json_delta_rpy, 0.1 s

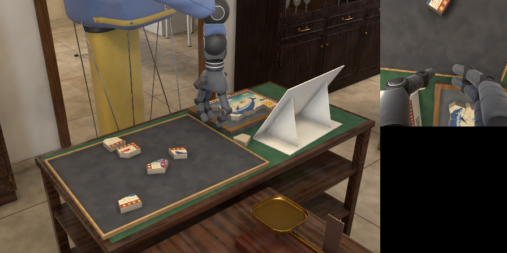R 754 -451 82, -1 0 -100, -96 29 1, 38, tips 0 -31 176, 15 30 178, -15 30 178. Camera 1422 -1535 710, -51 73 -46, 82 57 -2

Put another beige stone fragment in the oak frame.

{"arm": {"position": {"x": 3.7, "y": 2.9, "z": 0.1}, "rotation": {"roll": 0.1, "pitch": 0.1, "yaw": 7.0}}}
